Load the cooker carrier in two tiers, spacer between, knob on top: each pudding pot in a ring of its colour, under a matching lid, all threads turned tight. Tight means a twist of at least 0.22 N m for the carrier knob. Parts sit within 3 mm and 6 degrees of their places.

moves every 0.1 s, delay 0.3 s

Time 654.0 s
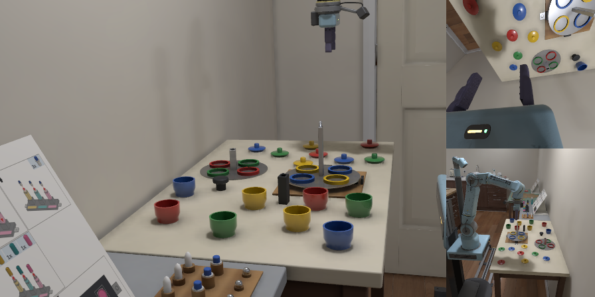C514 R563532628500600500471500404072e634472588

hold
R498501496500500499500
R495502490499500496500
R491507480498501494500
R487514470498501493500
R483520463498501493500
R480523460497501493466
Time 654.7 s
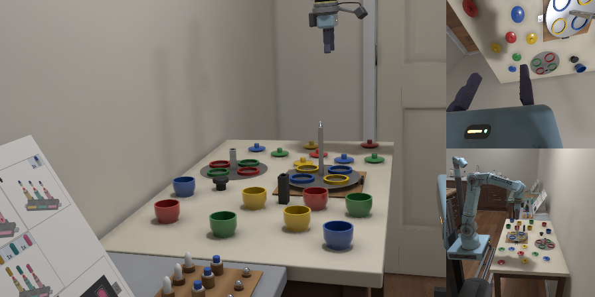C514 R561532625503600499471500404072e633472588

R480525458497501492500
R480526458498501492500
R480526457498500493500
R480526458497500493500
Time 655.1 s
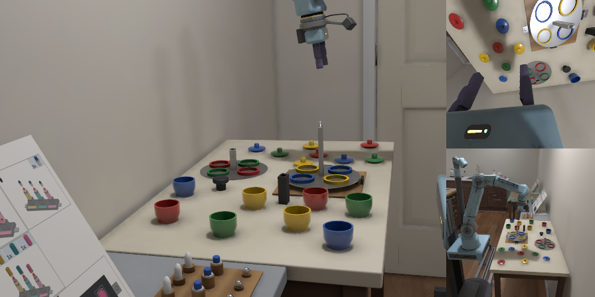C514 R552543607516599495469500405057e621475586

R480526458497501492500
R480526459497501492500
R481526458497501493500
R480527458498501493500
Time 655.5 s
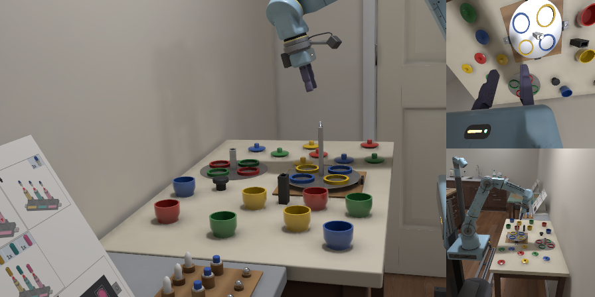C514 R543555588527596491469500405038e607481583

R480527459498501493500
R480527459497501493500
R481528459497501493500
R481529459497501493500
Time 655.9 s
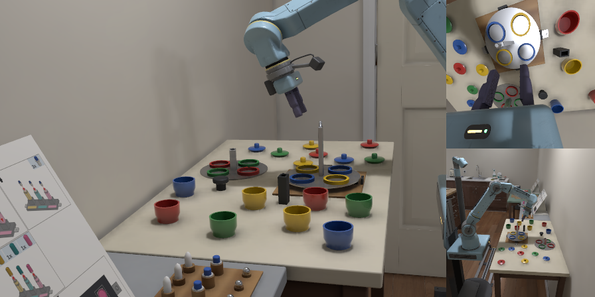C514 R534566569538592487467500406038e592490578

R482528462497501493500
R484526468498501493500
R488522476498501493500
R494517485497501494500
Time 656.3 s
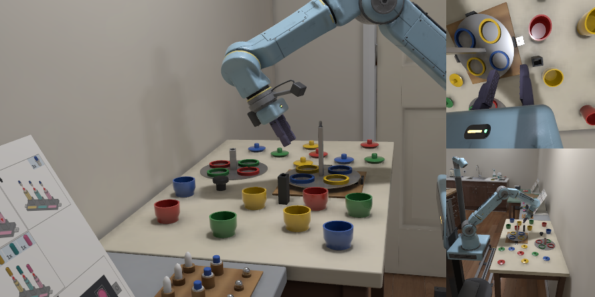C514 R526579552548586483466500406038e578504571

R497510493498501496500
hold
hold
hold
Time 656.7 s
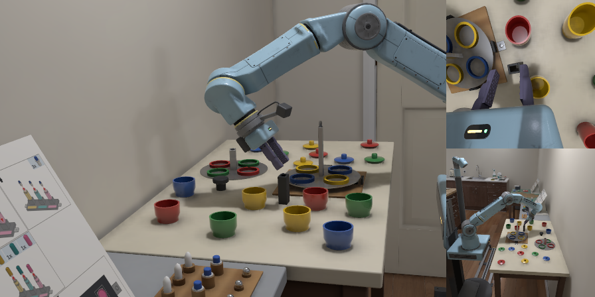C514 R523586545555581480465500406038e571514568

R501501501
R503506501
R505511502
R503515502
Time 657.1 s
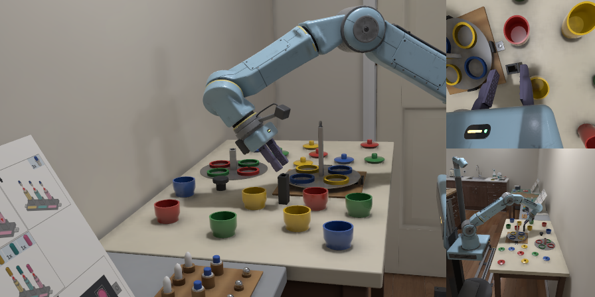C514 R523587544555581479465500406038e570515568

R501516501
R500514500
R500509500
hold
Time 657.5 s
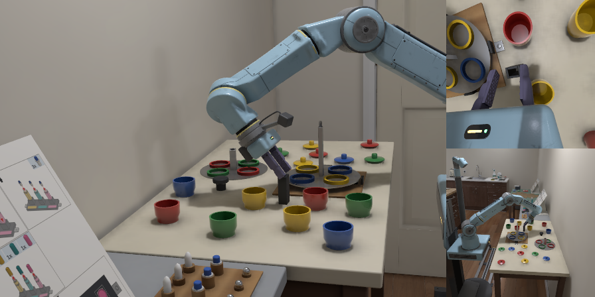C514 R524593545555581479465500407038e569516569

hold
R500500500500500500462
hold
hold
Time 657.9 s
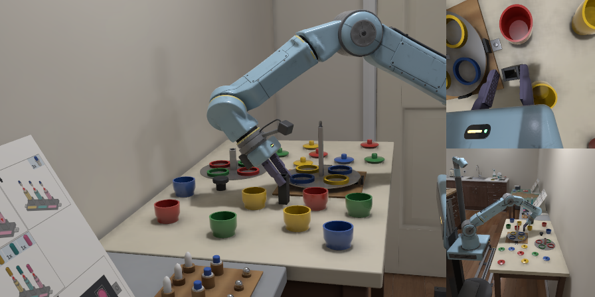C514 R524595545555581479465500407038e568517568

hold
hold
hold
hold
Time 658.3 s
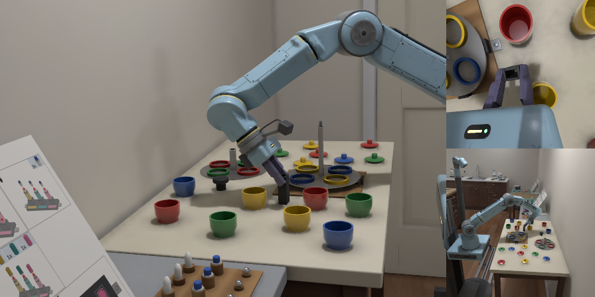C514 R524595545555581479465500407025e568517568

hold
R501493501500499500500
R502485503
R506476511500499500500
R511470519500499500500
R515465525500498500500
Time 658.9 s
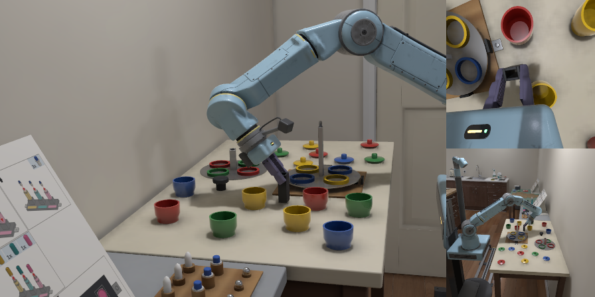C514 R524593545555581480465500406024e569517568

R516465528
R517465529500498500500
R518465530
R518466531500499499500
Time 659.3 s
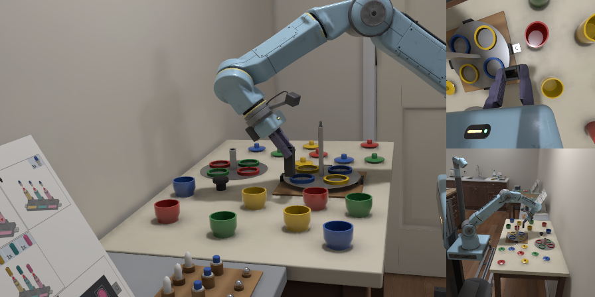C514 R529580554555581481467500406024e575507573

R518467531500498499500
R517470529
R515473525500498500500
R510481518
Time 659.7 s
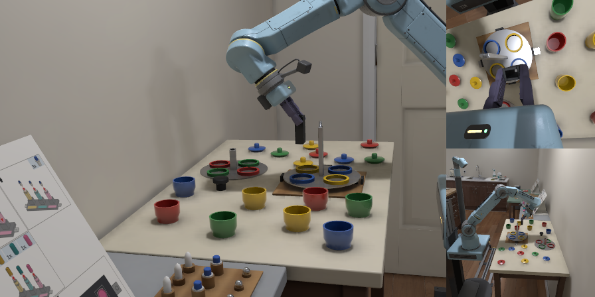C514 R538563569556581482469500405024e588494581

R506488511
R503495505
R501499502
hold
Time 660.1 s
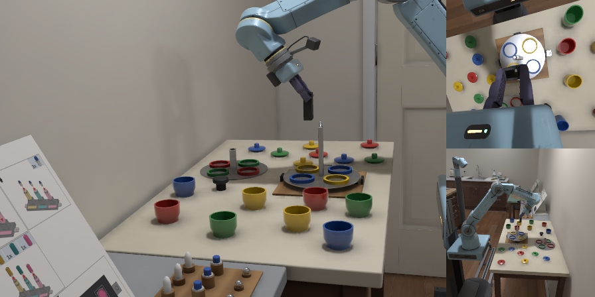C514 R543554577556581483471500404024e593490584

hold
R509500497
R518501494
R516501495
R508504497
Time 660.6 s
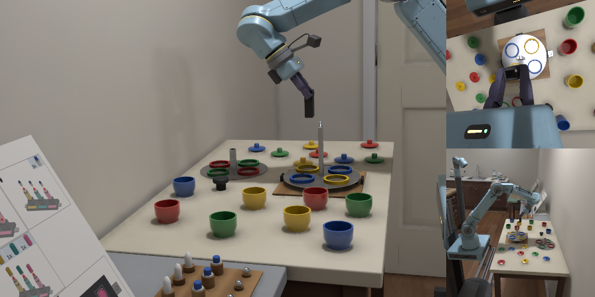C514 R543553578556581483471500404024e594489585

R503509499
R501512500
R500513500
R499511500
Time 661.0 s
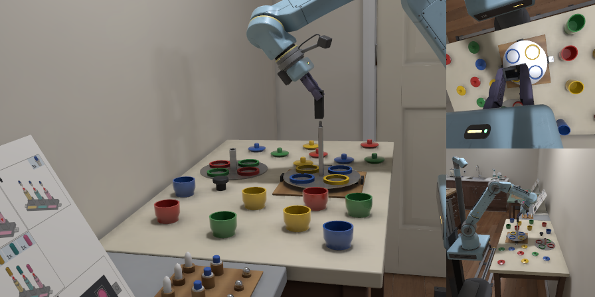C514 R549555576556581483471500404024e598486583

R500508500
R500507500
R500505500
hold
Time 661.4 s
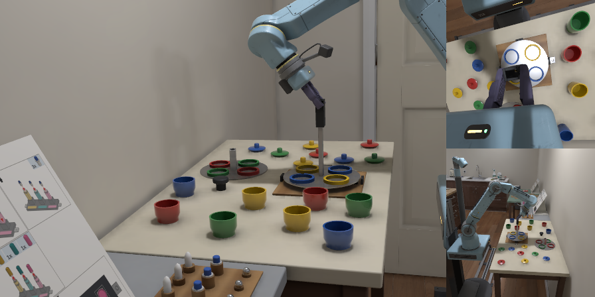C514 R549560576556581483471500404024e597487583

hold
hold
R500512500
R500524500
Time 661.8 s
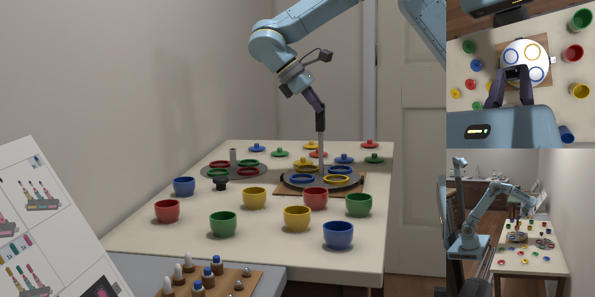C514 R549562576556581483471500404024e596487583

R500529500
R500528500
R500528501e488509495
R500528500e488509495
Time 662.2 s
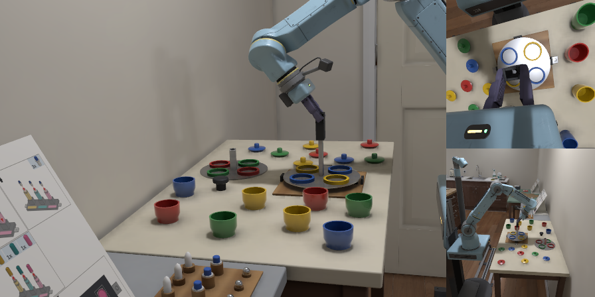C514 R549570576556581483471500404024e593490583

R500528500
R500527500500499500500
R500522500
R500514500
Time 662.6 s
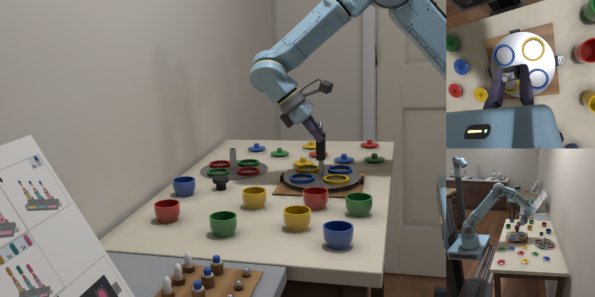C514 R549582576556581483471500404024e588494582

R500509500
R500505500
R500503500
hold
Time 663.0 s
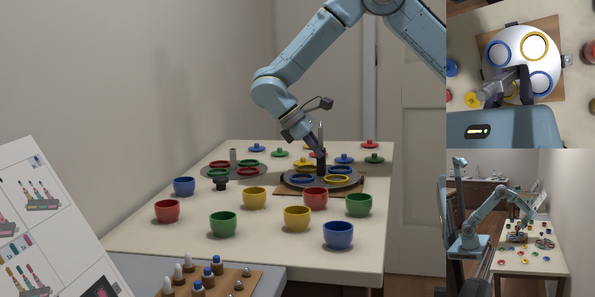C514 R549589576556581483472500404024e585496582

hold
R500503500500500500510
R500503500500500500509
hold
hold
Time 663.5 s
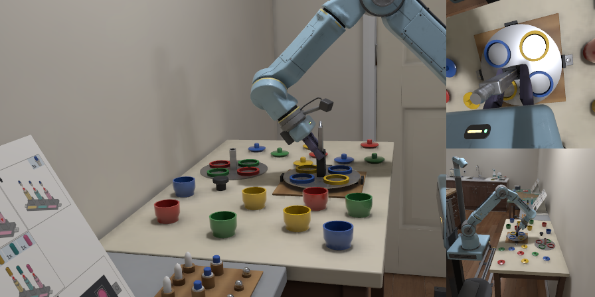C514 R549590576557581483472500404024e585497582

R497495501
R491487501
R483481505500498502500
R476479510499494505500
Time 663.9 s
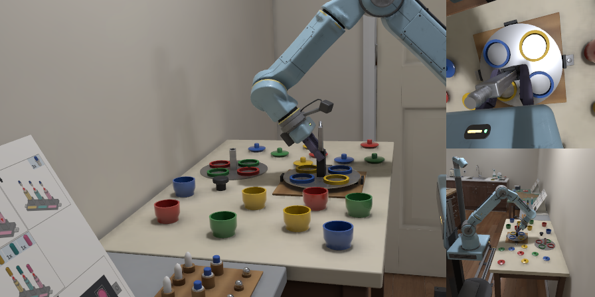C514 R549590576557581483472500404033e584497582

R470482517498490507500
R467488522498487509500
R466495525498486510531
R466499527498486510500
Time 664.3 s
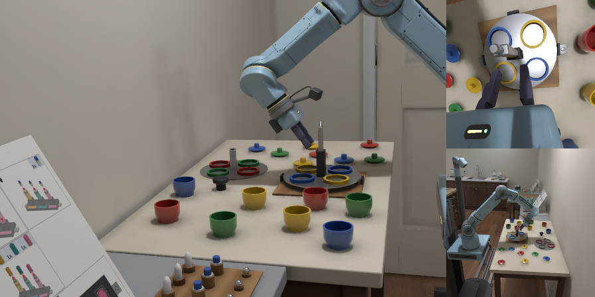C514 R539581580552584487480497402033e584498584

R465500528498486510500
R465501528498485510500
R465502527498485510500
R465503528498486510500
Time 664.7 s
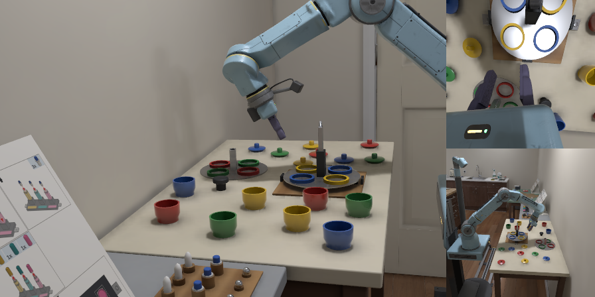C514 R524580592541591495502493400056e579503589

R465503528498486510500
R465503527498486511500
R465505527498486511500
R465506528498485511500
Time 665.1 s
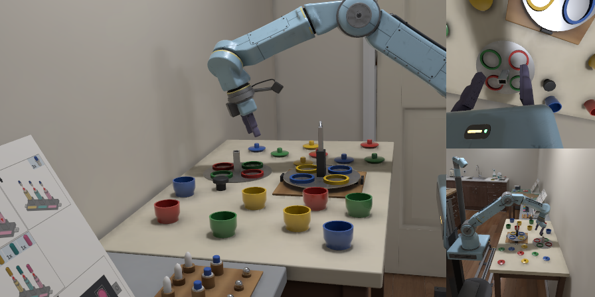C514 R509580605528596500525492404064e574511595

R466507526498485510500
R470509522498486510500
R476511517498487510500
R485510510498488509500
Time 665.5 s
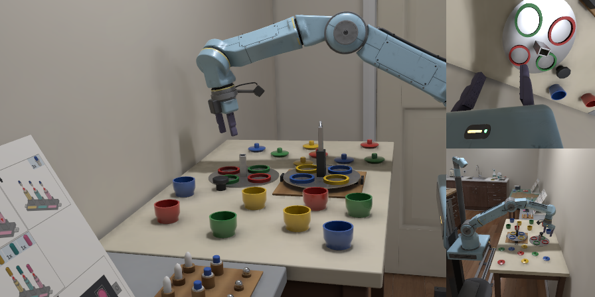C514 R494582616513599501547495412064e568522601

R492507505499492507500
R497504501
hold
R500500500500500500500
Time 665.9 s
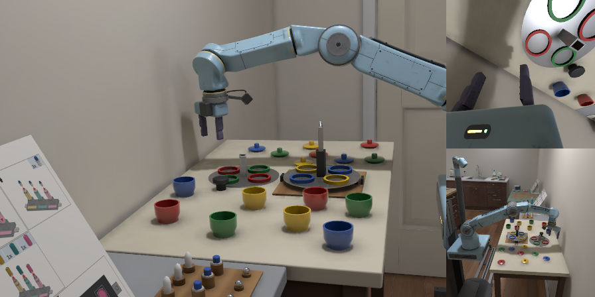C514 R487586622501600500561499421064e566526605

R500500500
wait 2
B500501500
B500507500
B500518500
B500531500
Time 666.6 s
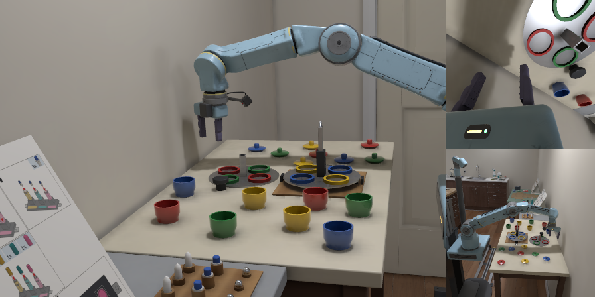C514 R487587622500600500562500421064e567525606

B500543500
B500552500
B500558499
B500560499
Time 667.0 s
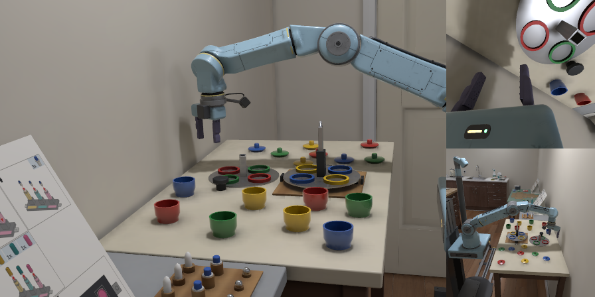C514 R484587613500600500562500421064e564525594

B500559500
B500556500
B500548500
B500539499
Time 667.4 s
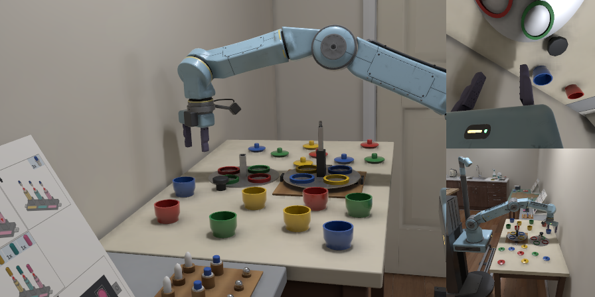C514 R477587589500600500562500421064e556525569

B500528499
B500516500
hold
hold
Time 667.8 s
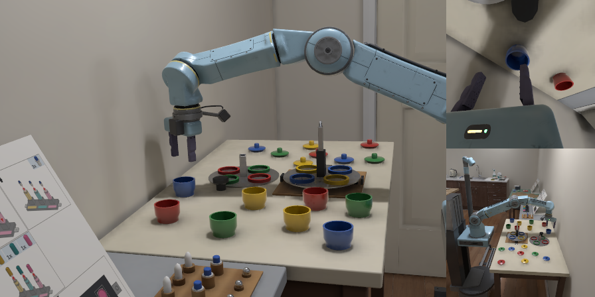C514 R471587569500600500562501421064e551525552

hold
hold
hold
hold
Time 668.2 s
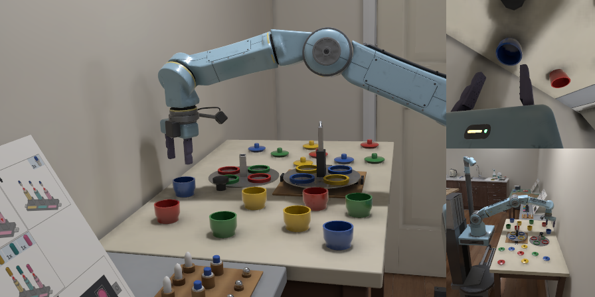C514 R470587567500600500562501421064e551525551

R500502500
R500504499
R500512499
R500518499
R500516499
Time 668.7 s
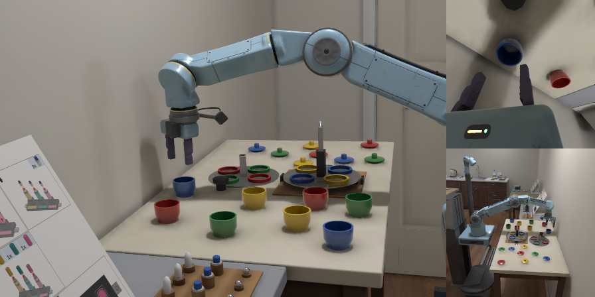C514 R470587567500600500562500421064e550526551

R501510499
hold
R500502500
hold
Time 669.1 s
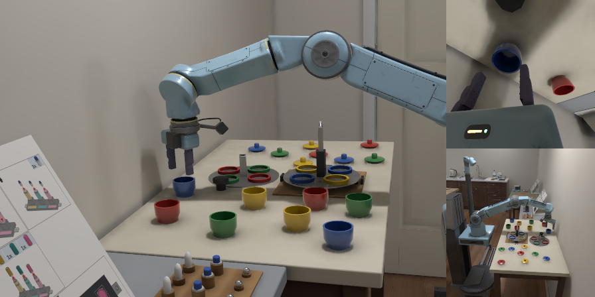C514 R471594566500600500562500421064e550527551

hold
R501504499
R502509499
R501514500
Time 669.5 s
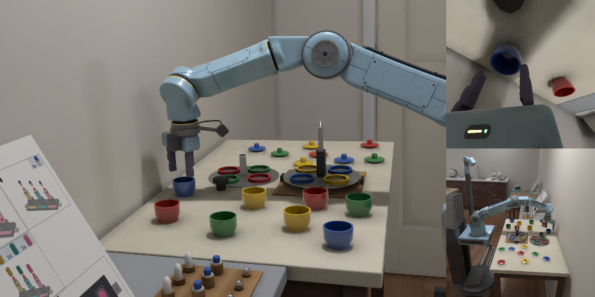C514 R471594566500600500562500421064e550527552

R500516500
R500513500
R500508500
hold
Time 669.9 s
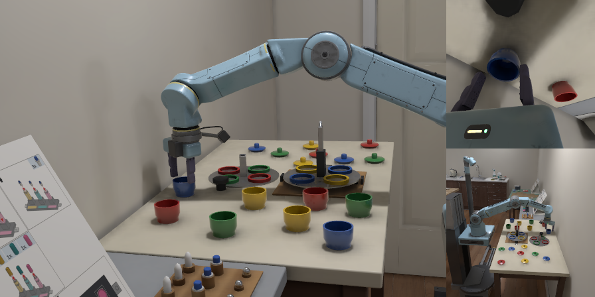C514 R471600566500600500562500421064e549528552

R500501500499499499500
R500500499499499499460
R500501500500500500460
R500500500500500500460
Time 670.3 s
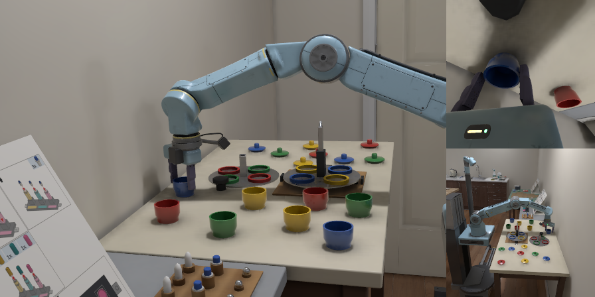C514 R471602566500600500562500422064e549529552

R500499500500500500460
R500500500500500500490
R500500500500500500490
R500499500500500500490
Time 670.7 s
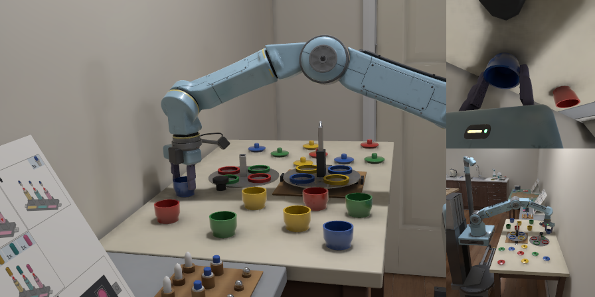C514 R471602566500600499562499422053e549530552

hold
R500500500
hold
hold
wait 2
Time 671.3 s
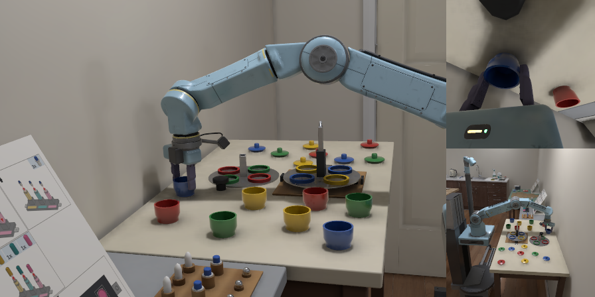C514 R471602566501600499562499422053e549530552

R501492501
R504484502
R515477506
R526475512
R536475517
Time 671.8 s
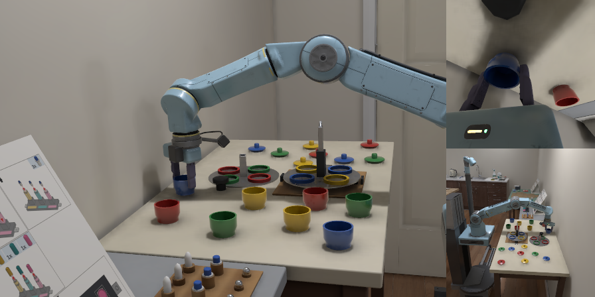C514 R472599567500600499562499422053e550527552

R540479519
R543482521
R545483522
R546486521
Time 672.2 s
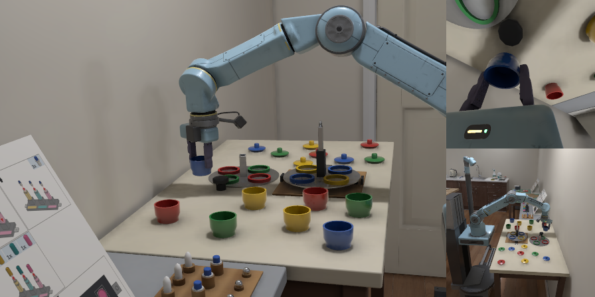C514 R486589573500600500562500422053e562511556

R546487521
R546488521
R546488520
R547488519
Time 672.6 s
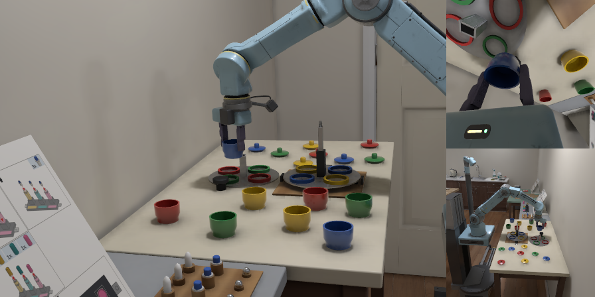C514 R506582582500600500562500422053e577497560

R547488517
R549488514
R549488511
R549488504
